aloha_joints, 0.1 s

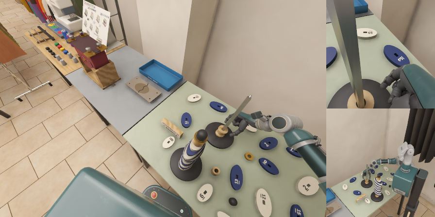R joints 43 50 -56 90 82 -54 12, 531 -138 71, -32 35 -88, 90 41 -16, 44, tips 15 7 124, 15 88 125, 7 44 74, -10 40 66, -21 39 59. Torso joints 713. Base. Head 25 55. Camera 118 27 664, 52 25 -82, 43 -90 0
[0.743, 0.874, -0.975, 1.579, 1.436, -0.939, 0.206, 0.46, 0.015, 0.007, 0.124, 0.015, 0.088, 0.125, 0.007, 0.044, 0.074, -0.010, 0.040, 0.066, -0.021, 0.039, 0.059, 0.713, 0.000, 0.000, 0.000, 0.445, 0.955]

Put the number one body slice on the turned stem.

[0.790, 0.827, -0.942, 1.351, 1.601, -1.044, -0.217, 0.46, 0.015, 0.007, 0.124, 0.015, 0.088, 0.125, 0.007, 0.044, 0.075, -0.010, 0.040, 0.066, -0.021, 0.039, 0.059, 0.713, 0.000, 0.000, 0.000, 0.445, 0.955]
